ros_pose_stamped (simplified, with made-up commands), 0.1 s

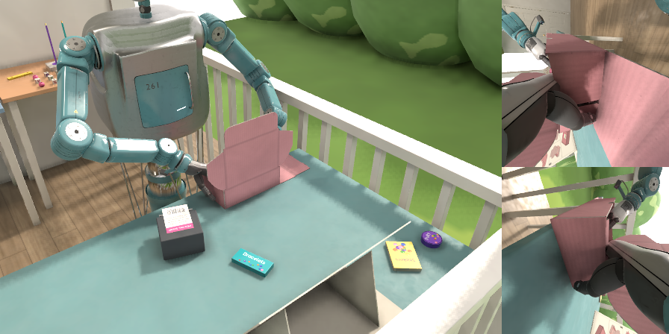R 434 2 794, 67 3 -74, -3 100 1, 24, tips 15 34 125, 21 74 126, 4 72 126. L 430 239 778, 70 -2 -71, 3 100 0, 0, tips 15 -36 124, 21 -49 125, 4 -51 124. Base. Camera 1408 -536 1628, -69 48 -55, 58 81 -2
right_pose: {position: {x: 0.4342, y: 0.0021, z: 0.7938}, orientation: {x: -0.013, y: 0.933, z: 0.012, w: 0.360}}
right_gripper: {position: 0.0240}
right_thumb: {thumb_x: 0.0153, thumb_y: 0.0341, thumb_z: 0.1247}
right_index: {index_x: 0.0208, index_y: 0.0744, index_z: 0.1256}
right_middle: {middle_x: 0.0035, middle_y: 0.0718, middle_z: 0.1258}
left_pose: {position: {x: 0.4303, y: 0.2394, z: 0.7778}, orientation: {x: 0.016, y: 0.926, z: -0.006, w: 0.377}}
left_gripper: {position: 0.0000}
left_thumb: {thumb_x: 0.0147, thumb_y: -0.0359, thumb_z: 0.1241}
left_index: {index_x: 0.0207, index_y: -0.0488, index_z: 0.1251}
left_middle: {middle_x: 0.0038, middle_y: -0.0514, middle_z: 0.1239}
base: {forward: 0.0000, left: 0.0000, turn_left: 0.000}

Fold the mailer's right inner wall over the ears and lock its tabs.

right_pose: {position: {x: 0.4349, y: 0.0018, z: 0.7935}, orientation: {x: -0.013, y: 0.933, z: 0.012, w: 0.360}}
right_gripper: {position: 0.0185}
right_thumb: {thumb_x: 0.0153, thumb_y: 0.0391, thumb_z: 0.1247}
right_index: {index_x: 0.0206, index_y: 0.0737, index_z: 0.1254}
right_middle: {middle_x: 0.0035, middle_y: 0.0702, middle_z: 0.1255}
left_pose: {position: {x: 0.4298, y: 0.2384, z: 0.7739}, orientation: {x: 0.017, y: 0.925, z: -0.007, w: 0.379}}
left_thumb: {thumb_x: 0.0159, thumb_y: -0.0466, thumb_z: 0.1208}
left_index: {index_x: 0.0205, index_y: -0.0430, index_z: 0.1229}
left_middle: {middle_x: 0.0038, middle_y: -0.0510, middle_z: 0.1237}
base: {forward: 0.0000, left: 0.0001, turn_left: 0.000}
